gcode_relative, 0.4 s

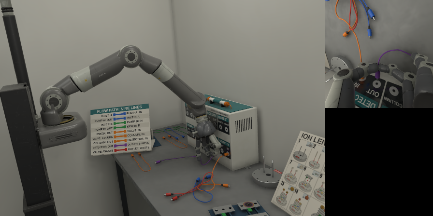R 721 -225 72, 7 -34 -94, -6 94 -34, 0, tips 0 -13 158, 30 96 176, 0 8 161, -30 96 176. Base. Camera 2 -1414 689, 36 90 -25, 91 -40 -11

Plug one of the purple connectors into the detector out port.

G91 G1 X10.6 Y0.2 Z1.1 A0.0 B0.0 C0.0 S0.2
